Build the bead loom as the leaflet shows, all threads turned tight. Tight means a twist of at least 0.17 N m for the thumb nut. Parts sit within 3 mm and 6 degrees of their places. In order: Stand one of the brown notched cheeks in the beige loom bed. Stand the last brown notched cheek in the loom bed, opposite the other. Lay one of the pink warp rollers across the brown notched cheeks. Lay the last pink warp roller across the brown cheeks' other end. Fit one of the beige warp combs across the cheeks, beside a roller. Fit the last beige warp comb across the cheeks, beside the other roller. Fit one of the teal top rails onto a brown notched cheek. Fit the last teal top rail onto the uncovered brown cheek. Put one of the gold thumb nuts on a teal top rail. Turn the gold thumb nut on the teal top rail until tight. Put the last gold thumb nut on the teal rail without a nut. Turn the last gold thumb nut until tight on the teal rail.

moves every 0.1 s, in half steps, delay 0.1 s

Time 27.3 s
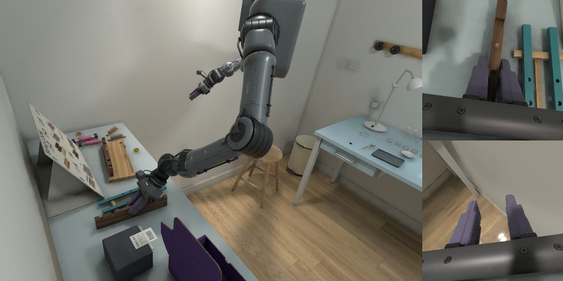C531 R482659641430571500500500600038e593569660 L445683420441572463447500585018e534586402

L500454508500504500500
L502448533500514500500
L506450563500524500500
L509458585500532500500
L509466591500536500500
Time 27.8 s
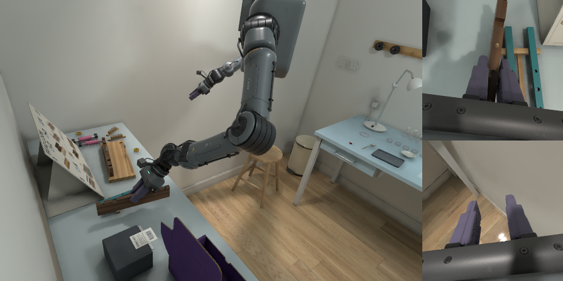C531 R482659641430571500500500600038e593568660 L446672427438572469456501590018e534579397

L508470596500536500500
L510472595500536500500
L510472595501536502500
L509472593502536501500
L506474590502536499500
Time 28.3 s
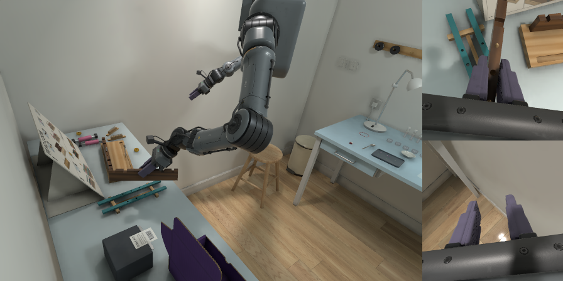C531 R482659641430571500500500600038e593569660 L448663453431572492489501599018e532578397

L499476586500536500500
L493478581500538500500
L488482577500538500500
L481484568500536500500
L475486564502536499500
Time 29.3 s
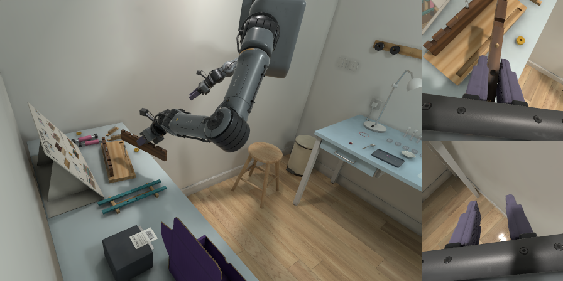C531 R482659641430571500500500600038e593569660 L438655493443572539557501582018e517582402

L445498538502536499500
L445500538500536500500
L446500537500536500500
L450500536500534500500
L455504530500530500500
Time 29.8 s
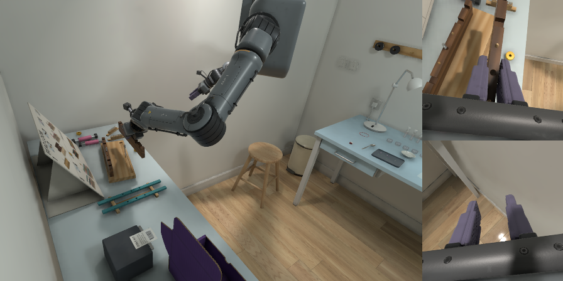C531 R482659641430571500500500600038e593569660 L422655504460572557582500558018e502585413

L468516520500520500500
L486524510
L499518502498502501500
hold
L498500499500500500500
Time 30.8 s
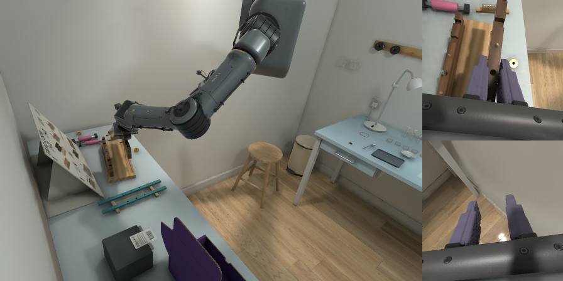C531 R482659641430571500500500600038e593569660 L415660508470572562590500544018e493586422

L500522500
L502526499
L500520500
R500500500
hold
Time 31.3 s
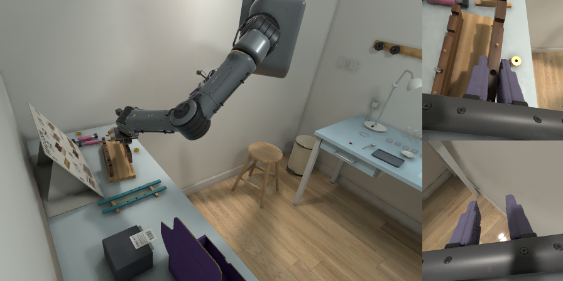C531 R482659641430571500500500600038e593569660 L415665509469572562590500544018e493588424

L501500502
hold
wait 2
L500512500
L500526500
L500534500
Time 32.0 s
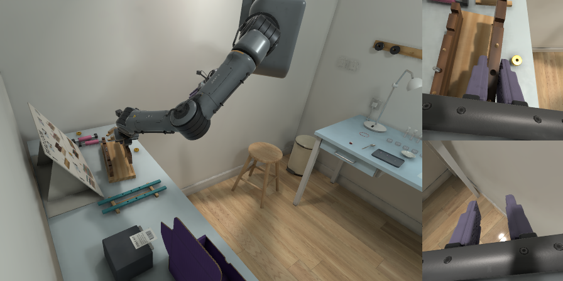C531 R482659641430571500500500600038e593568660 L415667509470572562590500544018e493589425

L502536499
L500530500
L500524500
L500516500498498501500
L500508500498498499500
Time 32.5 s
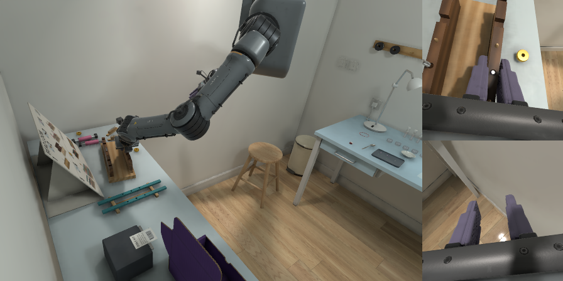C531 R482659641430571500500500600038e593568660 L415676509470572562590500544018e493591429

L501504502499498498500
L501504502
L501504502500502500500
hold
L501500502500504500500
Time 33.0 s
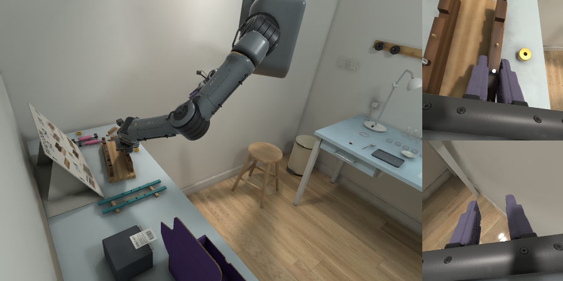C531 R482659641430571500500500600038e593569660 L415677509469573561590500545018e493592430

hold
L501500502
L501502502500498500500
L501504502
L500506500
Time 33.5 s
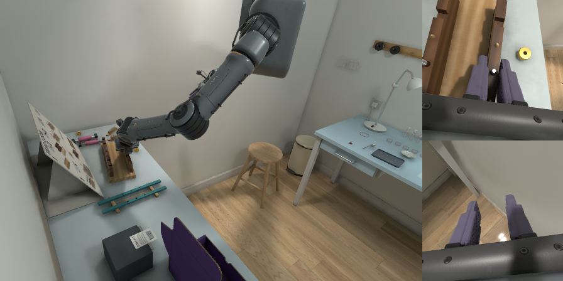C531 R482659641430571500500500600038e593568660 L415678509470573561590500544018e492592430

L500508500
L500508500502500501500
hold
hold
hold
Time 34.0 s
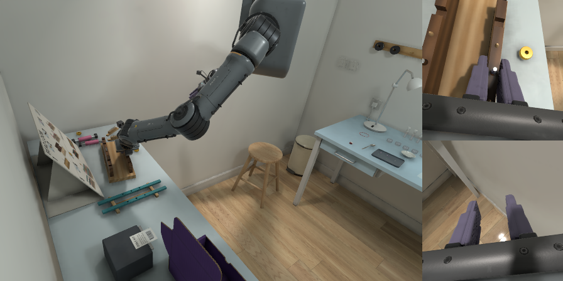C531 R482659641430571500500500600038e593568660 L415679509469572562590501544018e493592430

L500500500500500500512
hold
hold
hold
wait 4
L503482495e507500489
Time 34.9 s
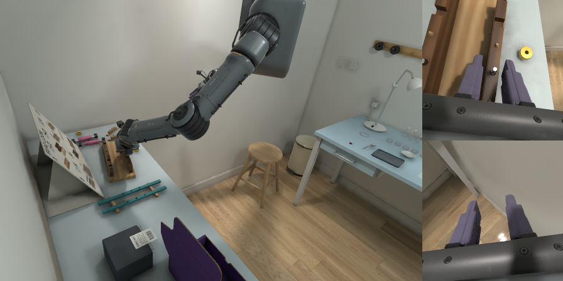C531 R482659641430571500500500600038e593568660 L415679509469572562590501544030e493592430

L505462490
L507442481
L511428482
L522424491500496500500
L539432503500492500500
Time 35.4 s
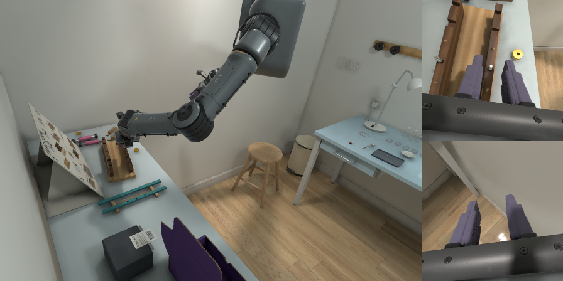C531 R482659641430571500500500600038e593568660 L418665505469572562590501544030e496588422

L560454511502490499500
L577472514502486499500
L586482516502484499500
L587484518502482499500
L580484516502484501500
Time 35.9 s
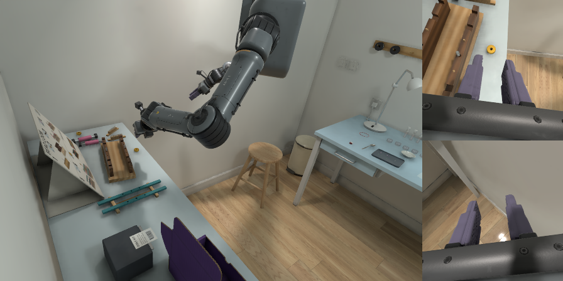C531 R482659641430571500500500600038e593568660 L437654508461572558583500556030e507585410

L573486513501486502500
L555490509500490500500
L536492508502494499500
L514496504
L504500501
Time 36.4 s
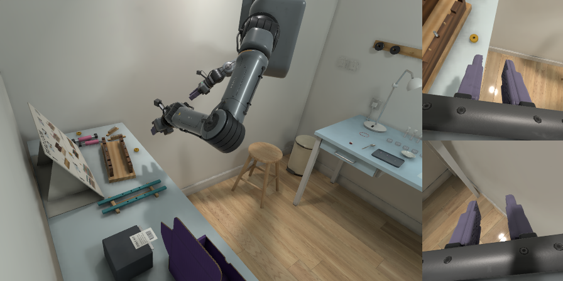C531 R482659641430571500500500600038e593568660 L453651511455571554577500564030e516585405

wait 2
B500500501
B502502507
B506506518
B509511531
B512516544
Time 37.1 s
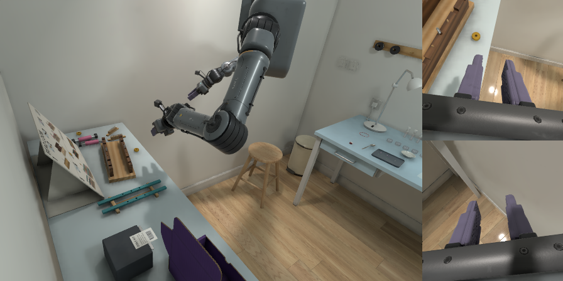C531 R478659638430571498497500600038e588568659 L452651508454571553575500566030e518585403

B515519554
B518522562
B520524568
B520526572
B520526573
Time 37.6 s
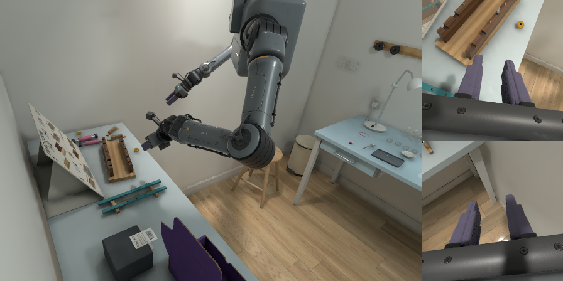C531 R446659608432571483476500597038e549569652 L448651475443571542560500580030e536585387

B520526571
B519524568
B517522562
B515519555
B513516545
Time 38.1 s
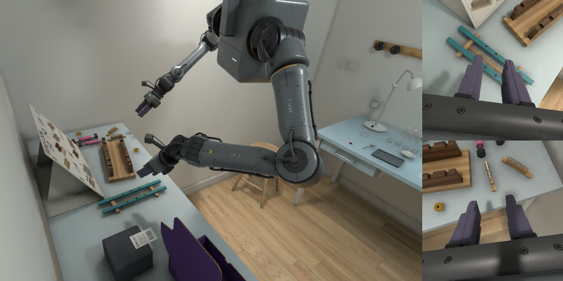C531 R416659561439571466451500587038e504569632 L454651434434571526536500593030e562584372

B510512533
B506507520
B502502508
hold
hold
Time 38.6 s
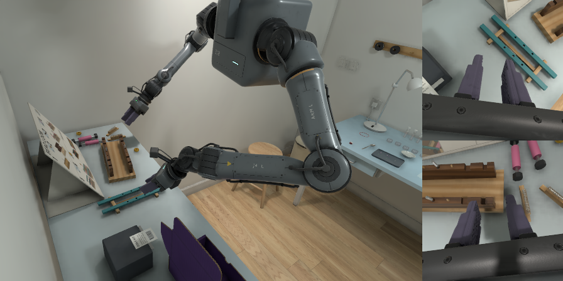C531 R408659540443571459442500581038e487569620 L460651418432571518525500597030e574584369

hold
L499500498
hold
hold
R482506501 L498482499500504500500
R460514506498498501500 L494462495500508500500
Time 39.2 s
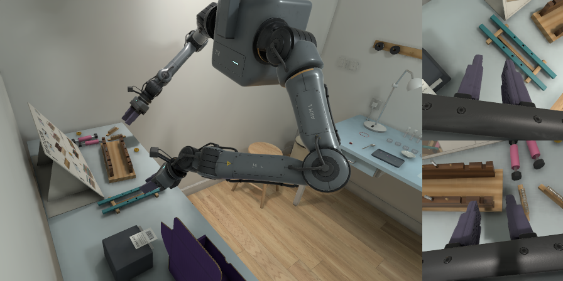C531 R408659541443571459442500581038e487568620 L460651418432571518525500597030e573585369

R439522506499496502500 L487440491500512500500
R423530509499496502500 L488426493500518500500
R413532510497496503500 L487416491500520500500
R411532510497496503500 L486414489500520500500
R412532512499496502500 L485412492500520500500
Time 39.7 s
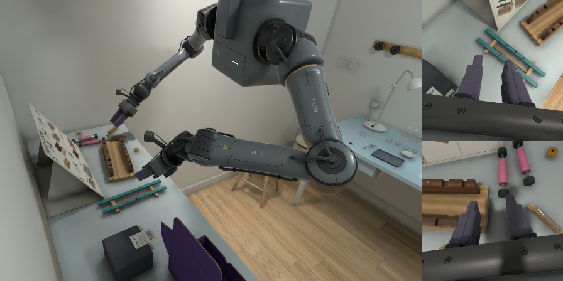C531 R390666543443569456439500579038e481578613 L457634416434571527538500593030e570576362

R411532510499496502500 L487412491500520500500
R416530511499496502500 L487418491501518498500
R426528510499496502500 L489426491501516498500
R442522509499498502500 L490446495500512500500
R464514507 L495466497500508500500
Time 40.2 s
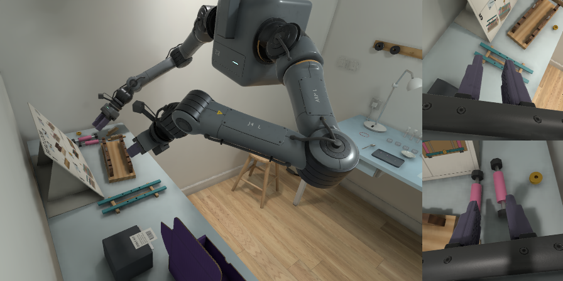C531 R366675545443566452436500577038e467588599 L453611414441571538553500585030e562567356

R485508505500500500500 L498484499
hold
hold
L501500502
hold
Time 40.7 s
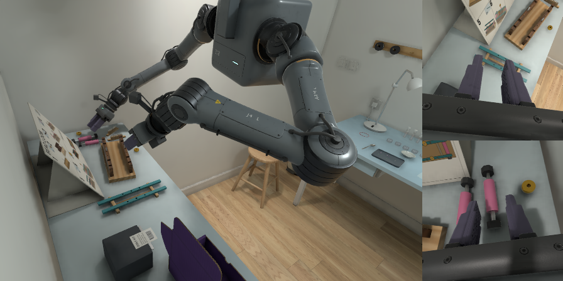C531 R361677546443566451435500576038e463589594 L452606413442571540556500583030e560566356

hold
hold
R499500502
hold
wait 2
R497512489500500500492
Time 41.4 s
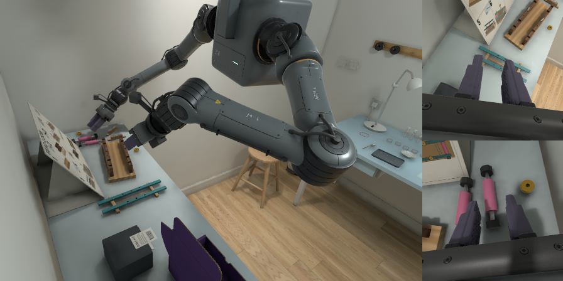C531 R361677546443566451435500576038e463589594 L452606413442571540556500583030e560566356

R491524476
R482532468
R473534473
R472530477
R480522481
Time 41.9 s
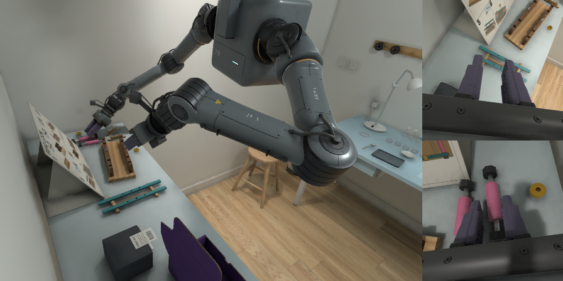C531 R357683541443566451435500576030e458593585 L453606413442571540556500583030e560566356

R486518488
R489514491
R492508494
R498502499
hold
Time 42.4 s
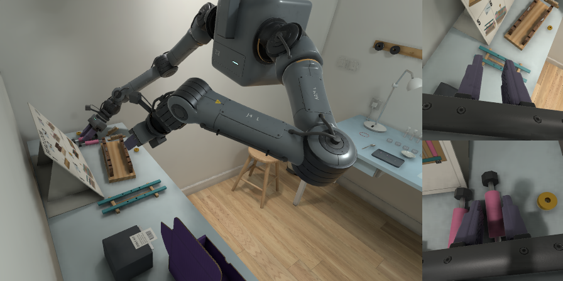C531 R353688537443566451435500576030e452594575 L452606413442571540556500583030e560566356

R501500502501500502470
hold
hold
hold
hold
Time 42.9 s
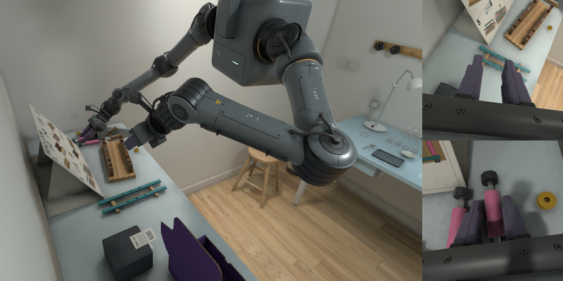C531 R353688537442565451435500576025e453594575 L453606413442571540556500583030e560566356

hold
hold
hold
R500480500
R502458499
R508438500e532490559
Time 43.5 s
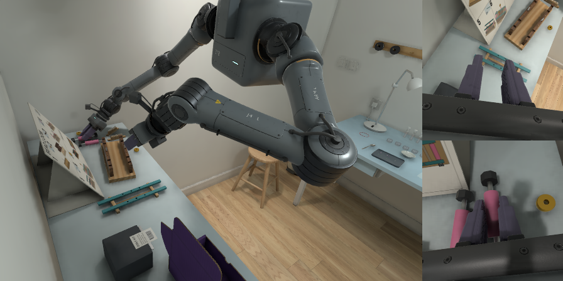C531 R353685537442565451436500576021e454594577 L453606413442571540556500583030e560566356

R523426493499504498500
R546432486500508500500
R568448477498512501500
R583464471498514501500
R587476470498514501500
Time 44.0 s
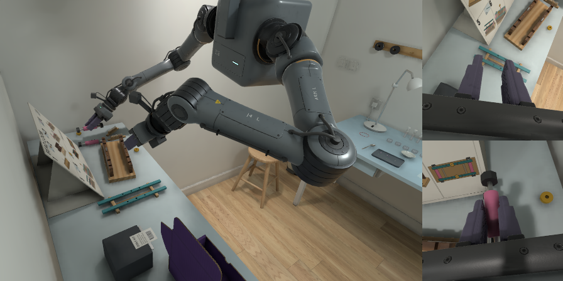C531 R366668534439566456442500581021e466590596 L453606413442571540556500583030e560566356

R587488470498516501500
R587498470500516500500
R581506471501514502500e556516504
R568512477501512502500e551520497
R544522487500508500500
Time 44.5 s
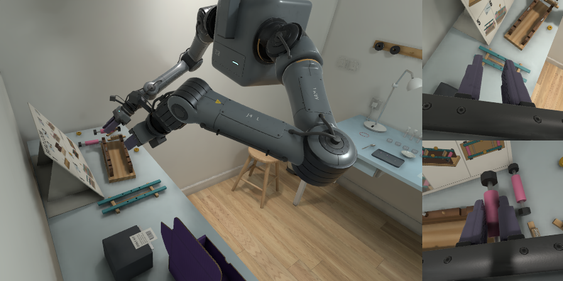C531 R389667526433566465454500589021e482591603 L453606413442571540556500583030e560566356

R517526495
R503516497
R500506500
hold
R500500500
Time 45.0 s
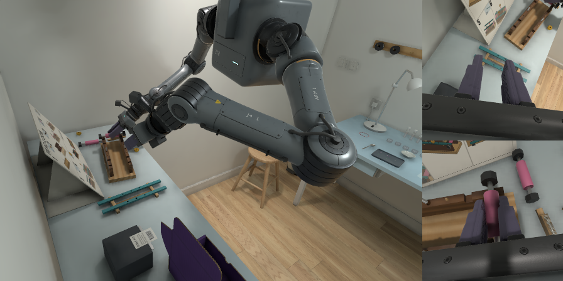C531 R393671525432566467456500590021e487594601 L452606413442571540556500583030e560566356

hold
R499508498
R499516498500498500500
R500518500
R500516500
R500514500
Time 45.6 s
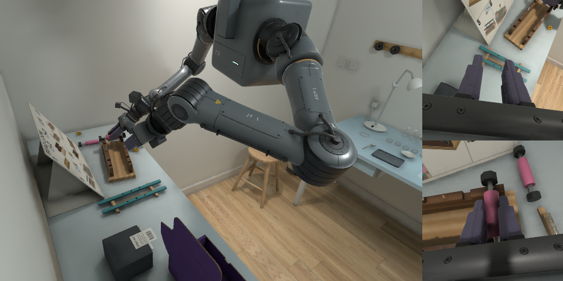C531 R393674525432566466455500589021e487595600 L453606413442571540556500583030e560566356

R500514500
R500508500
R500502500
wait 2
R500502500500500500517
hold
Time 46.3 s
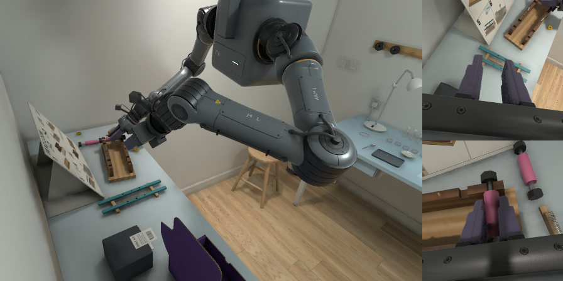C531 R393676525432566466455500589021e487596599 L452606413442571540556500583030e560566356

hold
hold
R500500500
hold
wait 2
R507478504
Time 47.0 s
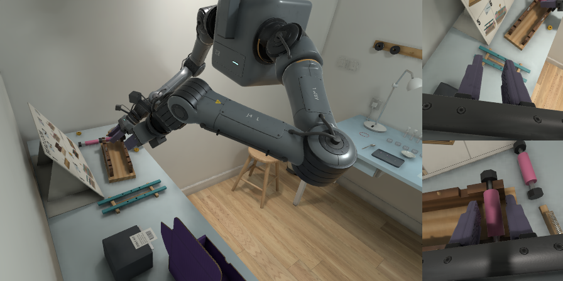C531 R393676525432566466455500589038e487596599 L453606413442571540556500583030e560566356

R514456511
R509446531502498499500
R497450547
R466484552499496498500e485466526
R439522546499492498500e471498494
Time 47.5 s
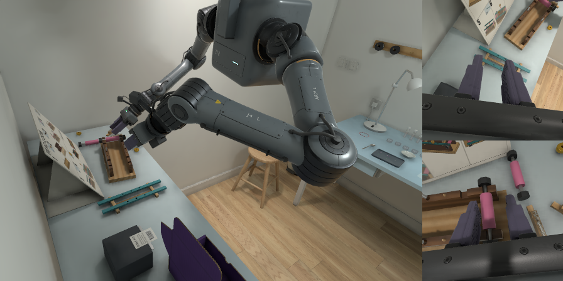C531 R395666531433566466454499589038e486587608 L452606413442571540556500583030e560566356

R424540525
R425546508499496498500
R441538499499496498500
R460524499
R484512501
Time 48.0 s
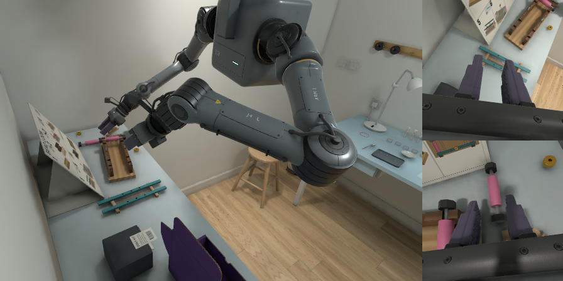C531 R376675537436567462450500586038e477592600 L452606413442571540556500583030e560566356

R496502499
R500500500
hold
R499502498500498500505
R496508495500492500500
R489514491500488500500
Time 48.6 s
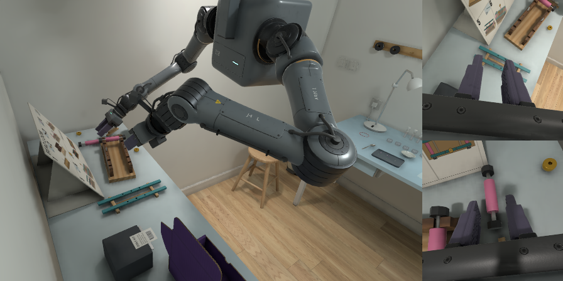C531 R374677537436567462449500586038e475593598 L453606413442571540556500583030e560566356

R478524484500486500500
R472534477500488500500
R472536477
R475530480
R479522485
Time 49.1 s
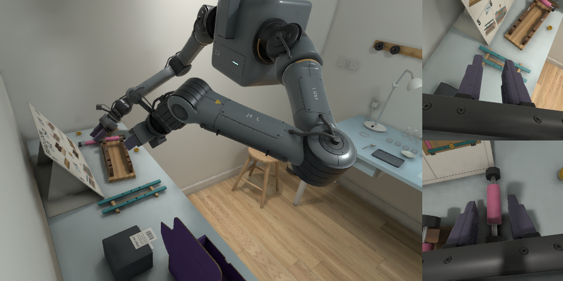C531 R368684532440567456441500581043e468596589 L452606413442571540556500583030e560566356

R484516490
R493510496
hold
hold
R500498500500500500460
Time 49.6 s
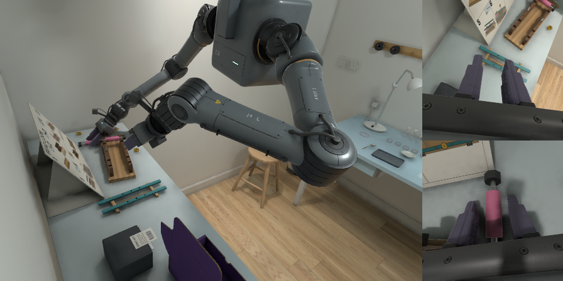C531 R365688530440567456441500581043e464598583 L453606413442571540556500583030e560566356

R500498500500500500460
R500500500500500500460
hold
hold
R500500500500500500466
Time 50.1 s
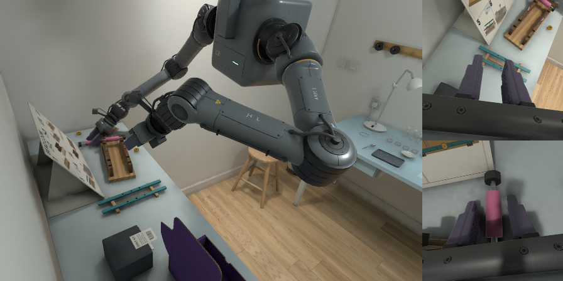C531 R365688530440567456441500581034e464598584 L452606413442571540556500583030e560566356

hold
hold
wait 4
R500478500
R502454499
R503430497
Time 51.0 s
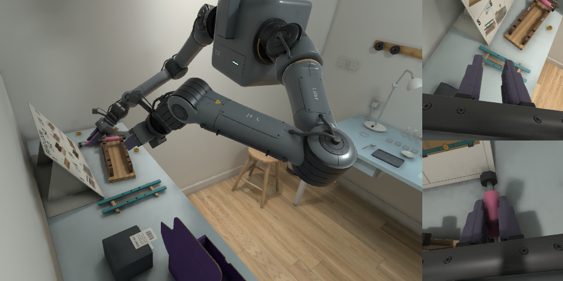C531 R365686529440567456441500581020e465597585 L453606413442571540556500583030e560566356

R509414489500500500500e514472548
R525418472500502500500e521478542
R544432453500504500500e524488532
R559452438500506500500e529500519
R565466430500506500500e528510504
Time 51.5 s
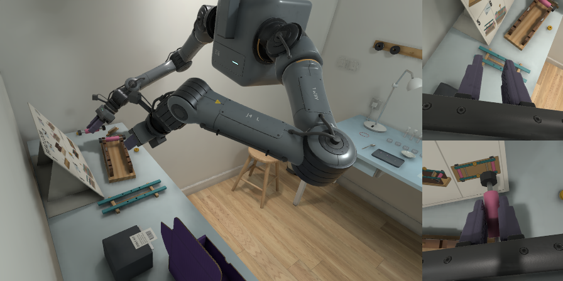C531 R371665524439567457442500582020e469591597 L452606413442571540556500583030e560566356

R568478427498506501500e527520494
R568484427498506501500e529526485
R570492427500506500500
R570498427500506500500
R570506427500506500500
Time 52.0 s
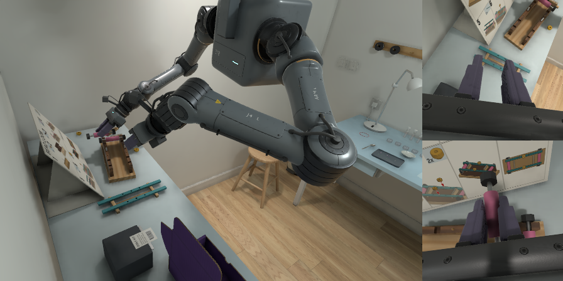C531 R390659504437567461447500585020e477597594 L452606413442571540556500583030e560566356

R568514427500506500500
R568520427501506502500e529542445
R567524430501506502500e530542439
R564526435500506500500e526536440
R552526445500506500500
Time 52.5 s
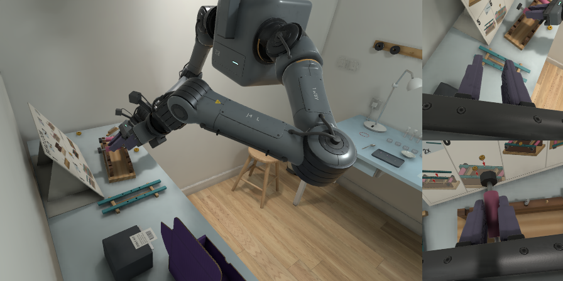C531 R409663484435567465452500588020e485607581 L453606413442571540556500583030e560566356

R533528465
R514530485500502500500
R503518497
hold
R500500500
